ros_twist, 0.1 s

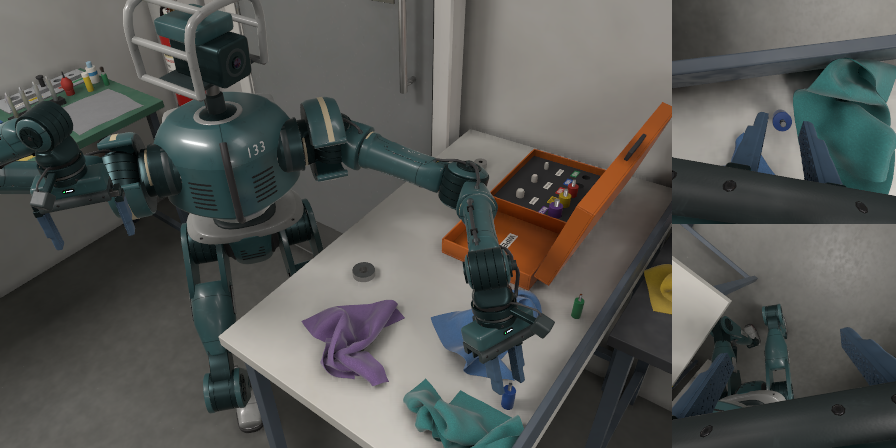R 299 -239 291, 0 0 -100, 0 -100 0, 110. L 621 387 66, 32 10 -94, 29 -96 0, 33. Base. Camera 1143 55 879, -78 11 -62, 21 97 -9

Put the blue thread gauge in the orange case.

right_twist: {linear: {x: 0.000, y: 0.000, z: 0.000}, angular: {x: 0.00, y: 0.00, z: 0.00}}
right_gripper: {position: 0.110}
left_twist: {linear: {x: 0.006, y: 0.007, z: -0.076}, angular: {x: 0.00, y: 0.00, z: 0.00}}
left_gripper: {position: 0.033}
cmd_vel: {linear: {x: 0.000, y: 0.000}, angular: {z: 0.00}}
